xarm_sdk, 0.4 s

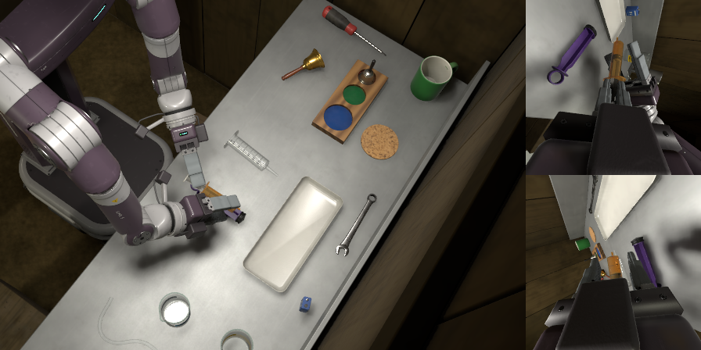R 582 -76 100, 47 72 -51, -25 -45 -86, 50. L 498 -66 124, 70 -53 -48, 31 -38 87, 13. Camera 805 -426 1384, -15 33 -93, 83 56 7
right.set_servo_cartesian([581.5, -76.3, 100.1, -120.5, -1.9, -32.2])
right.set_gripper_position(456)
left.set_servo_cartesian([498.4, -66.1, 124.4, 119.0, -6.0, 49.8])
left.set_gripper_position(115)

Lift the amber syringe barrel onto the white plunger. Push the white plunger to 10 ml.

right.set_servo_cartesian([564.1, -102.9, 119.0, -120.5, -1.9, -32.2])
left.set_servo_cartesian([499.0, -58.2, 130.7, 118.9, -6.3, 49.5])
left.set_gripper_position(0)
